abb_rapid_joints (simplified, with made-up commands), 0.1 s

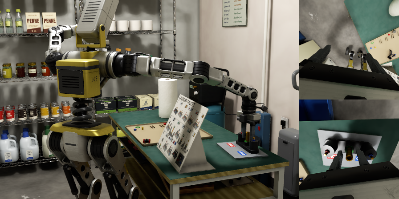R joints 74 75 -112 40 -62 64 -6, 326 -690 68, 0 0 -100, -57 -82 0, 41. L joints 126 37 -114 71 -63 98 -149, 511 264 410, 0 0 -100, 2 -100 0, 110. Torso joints 389. Base. Camera -1358 -988 581, 88 43 -19, 44 -90 -2
T_ROB_R: MoveAbsJ [74.3,75.1,-112.0,40.2,-62.4,63.7,-6.1], v10, fine, tool0;
T_ROB_R: g_MoveTo 41.4;
T_ROB_L: MoveAbsJ [125.9,37.3,-114.2,71.0,-63.4,98.3,-149.1], v10, fine, tool0;
T_ROB_L: g_MoveTo 110.0;
Set_torso [389.5];
Set_base [0.0,0.0,0.0];

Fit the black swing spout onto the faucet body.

T_ROB_R: MoveAbsJ [82.2,79.3,-110.9,45.7,-70.1,69.7,-5.0], v400, fine, tool0;
